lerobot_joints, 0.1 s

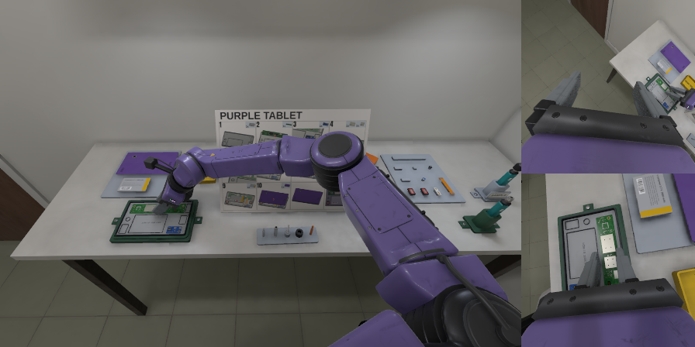R joints 92 17 69 71 104 38 -33, 629 49 36, 27 58 -76, 91 -42 0, 30. L joints 153 88 66 121 45 116 5, 459 411 353, 62 16 -77, 24 -97 0, 94. Torso joints 684. Base. Head -26 46. Camera 122 -34 601, 63 -30 -72, -43 -90 0
{"right_j1.pos": 91.9, "right_j2.pos": 17.5, "right_j3.pos": 69.1, "right_j4.pos": 71.4, "right_j5.pos": 104.0, "right_j6.pos": 38.1, "right_j7.pos": -32.7, "right_grip.pos": 32, "left_j1.pos": 153.0, "left_j2.pos": 87.6, "left_j3.pos": 65.9, "left_j4.pos": 120.8, "left_j5.pos": 44.6, "left_j6.pos": 115.8, "left_j7.pos": 5.0, "left_grip.pos": 100, "t1.pos": 683.9, "forward.pos": 0.0, "left.pos": 0.0, "turn_left.pos": 0.0, "pan.pos": -25.7, "tilt.pos": 45.8}

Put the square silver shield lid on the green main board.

{"right_j1.pos": 91.9, "right_j2.pos": 17.6, "right_j3.pos": 69.0, "right_j4.pos": 71.5, "right_j5.pos": 103.9, "right_j6.pos": 37.9, "right_j7.pos": -32.5, "right_grip.pos": 33, "left_j1.pos": 152.9, "left_j2.pos": 87.5, "left_j3.pos": 65.9, "left_j4.pos": 120.8, "left_j5.pos": 44.6, "left_j6.pos": 115.8, "left_j7.pos": 5.0, "left_grip.pos": 100, "t1.pos": 683.9, "forward.pos": 0.0, "left.pos": 0.0, "turn_left.pos": 0.0, "pan.pos": -25.7, "tilt.pos": 45.8}
